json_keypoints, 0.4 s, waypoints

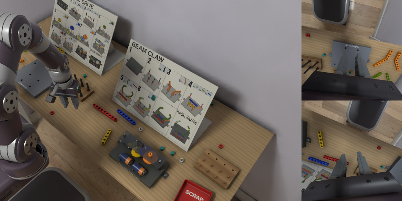R 327 -52 139, 0 -1 -100, -53 85 -1, 32. L 291 300 156, 0 0 -100, -1 100 0, 23. Base. Camera -15 -738 1029, 49 40 -78, 64 -77 0
{"right": {"points": [327.2, -50.4, 259.2, 340.8, -73.9, 139.4, 313.2, -29.6, 139.0]}, "left": {"points": [290.8, 300.8, 275.9, 290.4, 322.0, 155.8, 290.6, 278.8, 156.0]}, "base": [0.0, 0.0, 0.000]}

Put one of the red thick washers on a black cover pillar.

{"right": {"points": [304.8, 59.2, 248.2, 308.5, 33.9, 128.1, 298.4, 85.1, 128.3]}, "left": {"points": [290.7, 301.2, 275.7, 290.4, 322.3, 155.7, 290.7, 279.1, 155.8]}, "base": [-0.2, -0.1, 0.000]}
